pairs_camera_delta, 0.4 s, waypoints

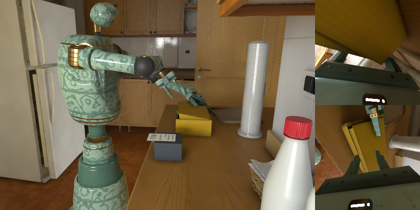R 103 -61 1324, 56 82 12, 82 -52 -24, 46. L 263 16 1383, 22 46 -86, 84 36 41, 95. Base. Camera 451, 0 -97 -25

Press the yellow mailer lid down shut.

R: position x=+40 y=+1 z=-16 rotation rx=+0.1 ry=+0.0 rz=-0.1 | L: position x=+0 y=+3 z=+1 rotation rx=+0.5 ry=+0.0 rz=-0.1 grip=-1 | base forward=+0 left=+0 turn_left=+0.0
